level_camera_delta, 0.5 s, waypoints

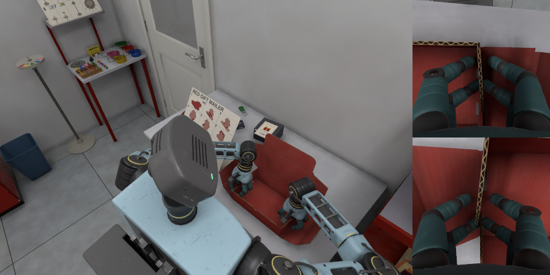R 258 961 481, 0 100 0, -71 0 70, 24, tips 18 -21 131, 19 20 131, -19 7 125, -19 -7 125. L 62 964 632, -19 97 -18, -70 0 72, 17, tips 18 17 131, 19 -17 131, -19 -6 124, -19 8 125. Base. Camera 991, -6 70 71, 100 8 0

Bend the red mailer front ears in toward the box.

R501502500500500500476t500538483i500477492m500488494r500513493 L500502501500500500499t500500501i500500500m500513493r500486493 B500500500
